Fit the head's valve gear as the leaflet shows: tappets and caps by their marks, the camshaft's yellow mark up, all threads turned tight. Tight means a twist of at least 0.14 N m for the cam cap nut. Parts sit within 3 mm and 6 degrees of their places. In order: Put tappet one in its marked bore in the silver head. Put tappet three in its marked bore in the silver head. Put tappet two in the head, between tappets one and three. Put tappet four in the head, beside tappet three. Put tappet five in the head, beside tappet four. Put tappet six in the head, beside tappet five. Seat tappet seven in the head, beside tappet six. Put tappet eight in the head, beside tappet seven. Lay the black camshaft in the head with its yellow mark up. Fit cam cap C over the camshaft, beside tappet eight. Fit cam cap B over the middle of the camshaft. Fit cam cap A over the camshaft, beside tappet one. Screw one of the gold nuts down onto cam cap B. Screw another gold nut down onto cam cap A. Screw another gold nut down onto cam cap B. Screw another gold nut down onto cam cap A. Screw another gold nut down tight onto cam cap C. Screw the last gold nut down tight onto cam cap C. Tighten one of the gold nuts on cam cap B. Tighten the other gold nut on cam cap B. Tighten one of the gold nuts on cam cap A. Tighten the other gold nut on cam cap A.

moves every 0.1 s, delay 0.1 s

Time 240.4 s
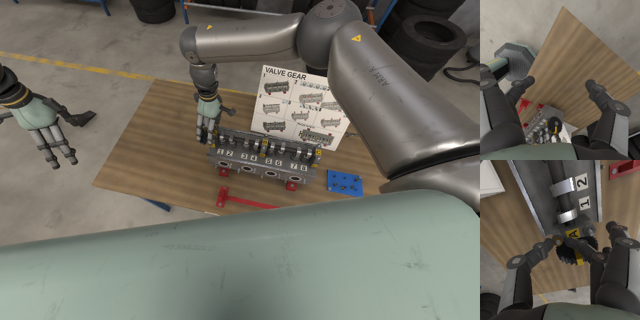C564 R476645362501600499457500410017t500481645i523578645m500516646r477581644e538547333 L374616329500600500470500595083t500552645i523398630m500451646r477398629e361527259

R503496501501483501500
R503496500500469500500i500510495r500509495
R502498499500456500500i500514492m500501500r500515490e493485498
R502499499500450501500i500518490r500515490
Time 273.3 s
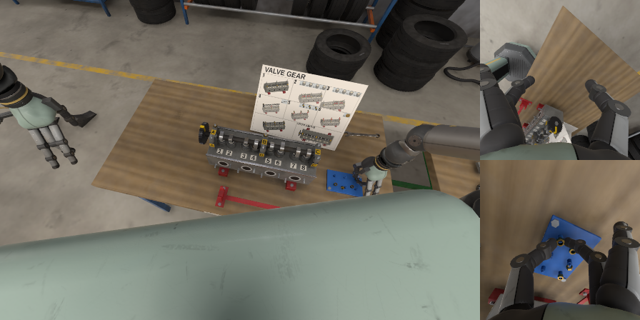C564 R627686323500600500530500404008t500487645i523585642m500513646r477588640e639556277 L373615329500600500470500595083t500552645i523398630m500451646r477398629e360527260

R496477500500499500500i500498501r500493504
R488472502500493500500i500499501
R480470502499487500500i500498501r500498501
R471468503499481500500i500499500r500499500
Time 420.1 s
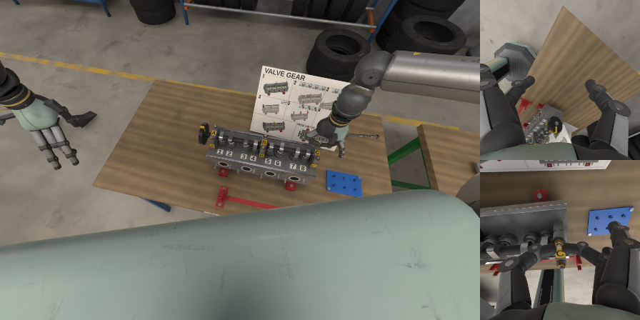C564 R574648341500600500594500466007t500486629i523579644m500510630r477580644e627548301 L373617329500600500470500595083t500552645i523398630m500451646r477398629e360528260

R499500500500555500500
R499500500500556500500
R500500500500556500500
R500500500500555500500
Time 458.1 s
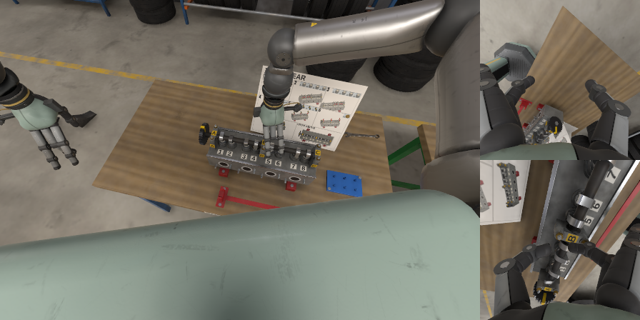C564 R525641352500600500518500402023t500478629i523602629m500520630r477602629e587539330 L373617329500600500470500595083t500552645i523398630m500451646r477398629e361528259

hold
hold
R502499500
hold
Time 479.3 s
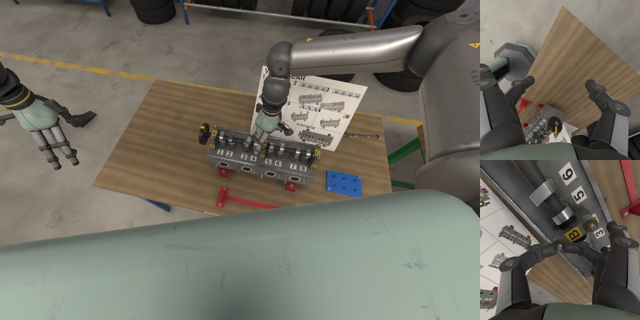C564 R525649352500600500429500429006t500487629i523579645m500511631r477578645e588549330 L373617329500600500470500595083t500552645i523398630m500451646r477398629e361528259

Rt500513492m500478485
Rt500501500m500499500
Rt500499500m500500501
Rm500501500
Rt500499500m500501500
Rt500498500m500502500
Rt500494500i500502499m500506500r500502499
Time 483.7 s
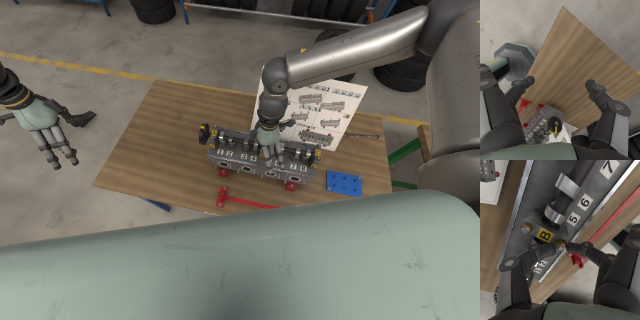C564 R521649339500600500539500408012t500486629i523603629m500516631r477603629e584539331 L373617329500600500470500595083t500552645i523398630m500451646r477398629e361528259

Rt500498500m500499499
Rt500503497i500498501m500490495r500497503
Rt500502498i500497502m500492496r500496504
Rt500503498i500496504m500493497r500495504
Rt500502499i500496503m500497499r500496503
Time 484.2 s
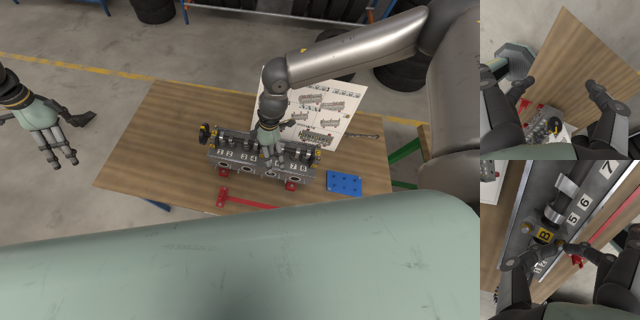C564 R521649339500600500539500408008t500487628i523600631m500513629r477601631e584539331 L373617329500600500470500595083t500552645i523398630m500451646r477398629e361528259

Rr500499501
Rr500499501
hold
Rr500499500
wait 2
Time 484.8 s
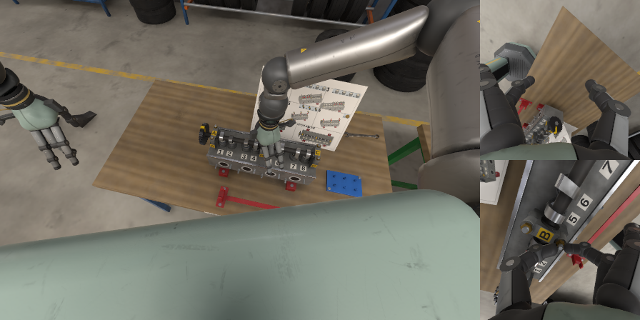C564 R521649339500600500539500408008t500487628i523596634m500513629r477597634e584539331 L373617329500600500470500595083t500552645i523398630m500451646r477398629e361528259

R501500499500502500500
R501500499500503500500
R501500499500504500500
R501500499500504500500
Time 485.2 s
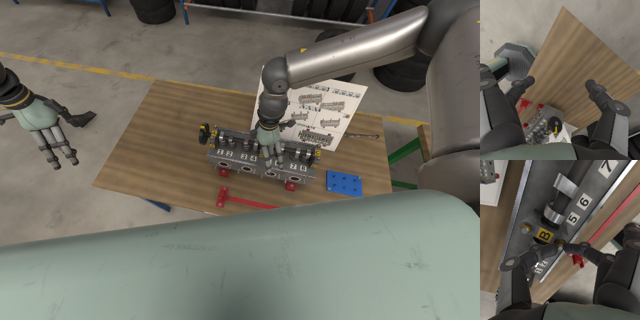C564 R521649339500600500536500407008t500487628i523596634m500513629r477598633e584540331 L373617329500600500470500595083t500552645i523398630m500451646r477398629e361528259

R501500499500504500500
R501500499500504500500
R501500499500504500500
R501500499500503500500
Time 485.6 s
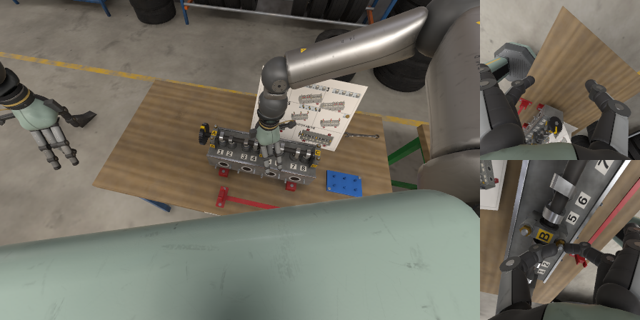C564 R521649339500600500531500405008t500487628i523596634m500513629r477598633e584540331 L373617329500600500470500595083t500552645i523398630m500451646r477398629e361528259

R501500499500504500500
R501500499501504500500
R501500499501504500500
R501500499500504500500
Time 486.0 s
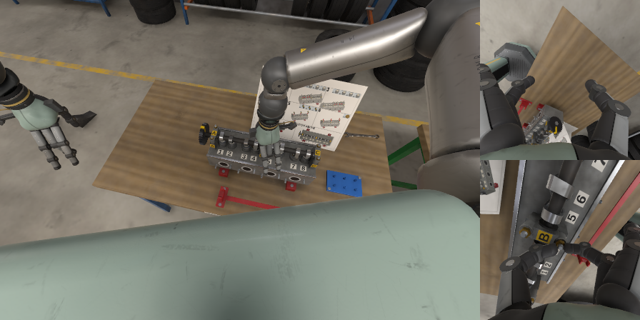C564 R521649339500600500525500403008t500487628i523596634m500513629r477598633e584540331 L373617329500600500470500595083t500552645i523398630m500451646r477398629e361528259

R501500499500504501500
R501500499500503501500
R501500499500503500500
R501500499500504500500
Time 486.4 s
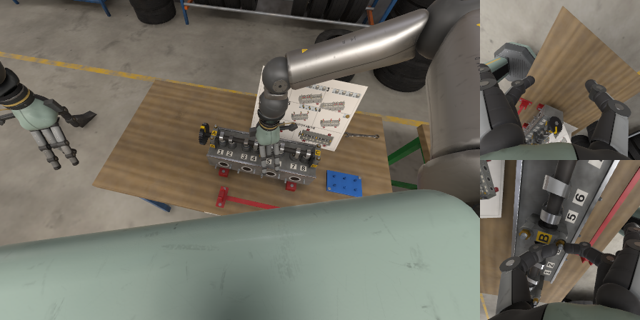C564 R521649339500600501520501402008t500487628i523596634m500513629r477598633e585541331 L373617329500600500470500595083t500552645i523398630m500451646r477398629e361528259

R501500499500504500500
R501500499500504500500
R501500499500504500500
R501500499500503500500
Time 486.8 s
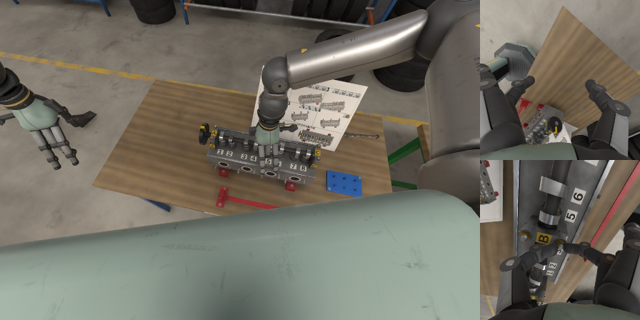C564 R521649339500600500514500401008t500487628i523596634m500513629r477598633e585541331 L373617329500600500470500595083t500552645i523398630m500451646r477398629e361528259

R501500499500502500500
hold
hold
R501499499
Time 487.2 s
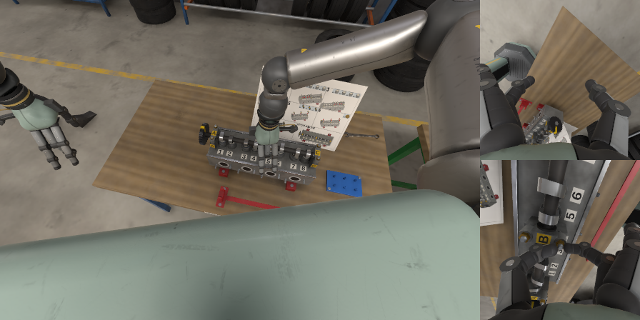C564 R521649339500600500511500401007t500487628i523596634m500513629r477598633e585541331 L373617329500600500470500595083t500552645i523398630m500451646r477398629e361528259

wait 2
Rm500495498r500499501
Rt500503499i500500501m500494498
Ri500499501m500493497
Rt500504498r500498502
Rt500505498m500492496
Rt500506497i500499501m500491495r500498502
Ri500499501m500490495
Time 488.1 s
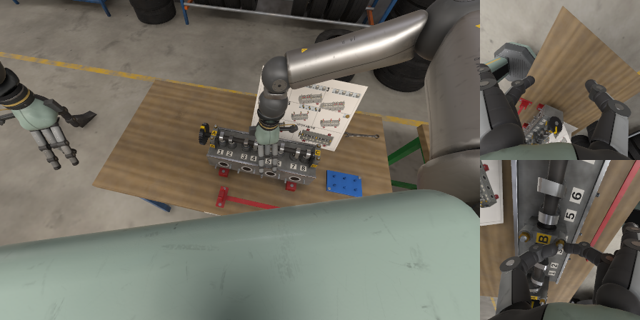C564 R521649339500600500511500401007t500487628i523595635m500513630r477596635e585541331 L373617329500600500470500595083t500552645i523398630m500451646r477398629e361528259

hold
Rt500507496i500498501m500488494r500498501
hold
Rt500508496i500498501m500487493r500498501
Rt500509495m500486492
hold
Rt500510495i500499501m500484491r500499501
hold
Rt500511494i500498501m500483490r500498501
Rt500511493m500482488r500498501
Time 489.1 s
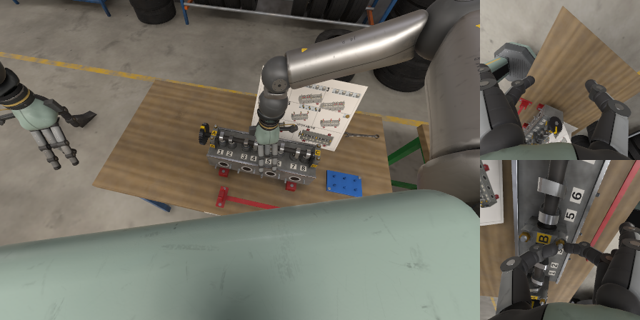C564 R521649339500600500511500401007t500488629i523592638m500513630r477592638e585541331 L373617329500600500470500595083t500552645i523398630m500451646r477398629e361528259

hold
Rt500512492i500499501m500480487r500499501
hold
Ri500499501m500479486r500499501
hold
Rt500513491i500498501m500478485r500498501
hold
Rt500514490i500498501m500477483
hold
R501500499500501500500t500515489i500499501m500475482r500499501
R501500499500506500500
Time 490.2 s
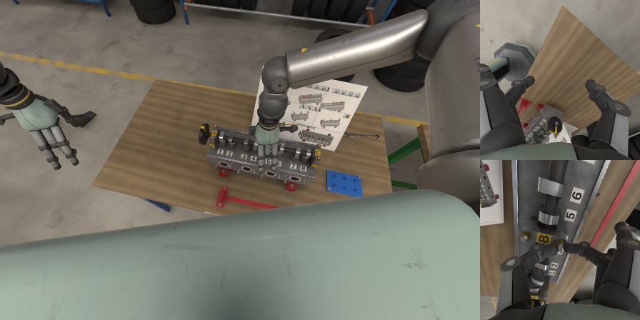C564 R521649339500600500510500401007t500488629i523588640m500513630r477588640e585541331 L373617329500600500470500595083t500552645i523398630m500451646r477398629e361528259

R501500499500511500500t500516489i500498501m500474481r500498501
R501500499500514500500
R501500499500514500500t500517488m500473480r500498501
R501500499500514500500i500499501m500473479
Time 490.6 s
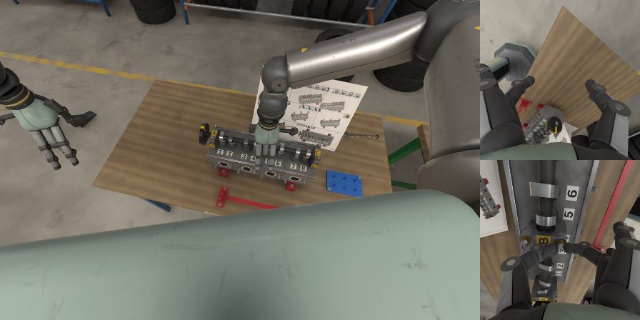C564 R521649339500600500494500400007t500488629i523585641m500513630r477586641e585542331 L373617329500600500470500595083t500552645i523398630m500451646r477398629e361528259

R501500499500514500500t500518487m500472478r500499501
R501500499500513500500
R501500498500513500500t500518486i500498501m500471476r500498501
R501500498500514501500
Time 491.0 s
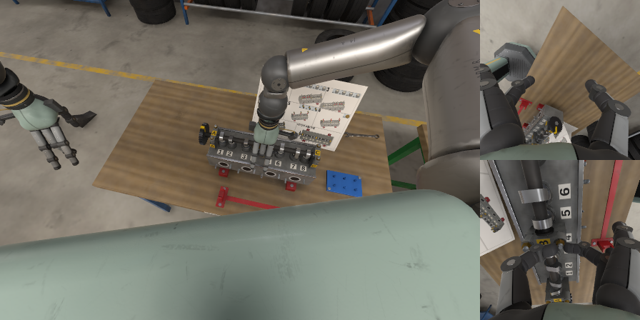C564 R521649339501600500474500404006t500488629i523585642m500513630r477585642e586543331 L373617329500600500470500595083t500552645i523398630m500451646r477398629e361528259

R501500498500513501500t500519485m500470475
R501500498500508500500
Rt500520485i500499501m500469474r500499500
hold
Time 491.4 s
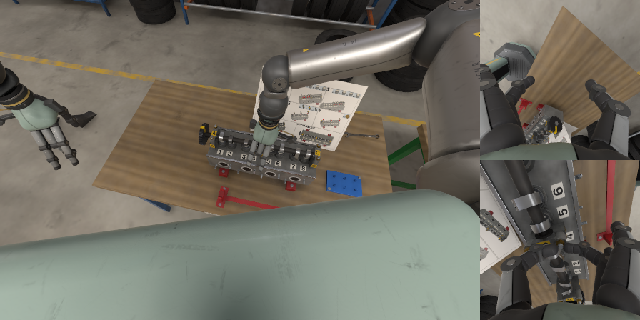C564 R521649339500600500459500409006t500488629i523583643m500513630r477583643e586545330 L373617329500600500470500595083t500552645i523398630m500451646r477398629e360528259

Rt500521483i500498501m500469472r500498501
hold
Ri500499500m500468470
R501500498500501500500t500522482i500499500m500467470r500499501
R501500498500505500500e499497501
R501500498500510500500t500523481i500498501m500467468r500498501
